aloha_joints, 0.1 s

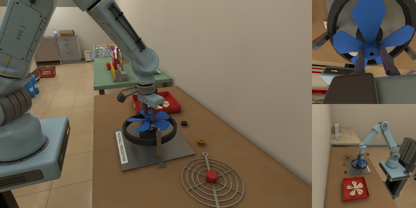R joints 26 31 27 116 -34 43 -17, 503 -41 117, 1 0 -100, 37 -93 0, 32. Torso joints 522. Base. Camera 356 -621 429, 28 87 -41, 95 -31 -2
[0.455, 0.540, 0.473, 2.032, -0.591, 0.758, -0.301, 0.45, 0.522, 0.000, 0.000, 0.000]

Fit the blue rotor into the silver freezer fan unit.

[0.439, 0.568, 0.452, 2.045, -0.600, 0.711, -0.270, 0.33, 0.522, 0.000, 0.000, 0.000]
